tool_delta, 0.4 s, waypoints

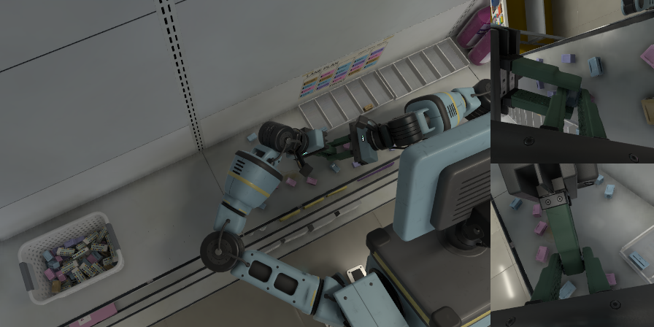R 251 1060 413, -76 65 -4, -5 1 100, 28. L 246 1065 414, 76 65 5, -64 76 -3, 16. Base. Camera 2136, 1 94 34, 100 -1 0

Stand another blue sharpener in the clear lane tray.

R500500500500500500495 L500500500500500500515 B500500500
